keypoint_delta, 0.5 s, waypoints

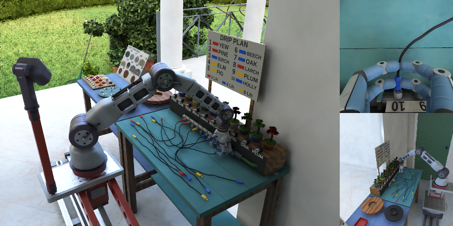R 274 887 1253, 1 100 0, -54 1 84, 0, tips 19 -1 130, 18 13 129, -18 13 130, -18 -8 130. Base. Camera 915, 0 46 89, 100 0 0

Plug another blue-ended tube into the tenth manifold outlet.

R507499505502500501502500501t500514489i500479486m500476484r500523483 B500500500
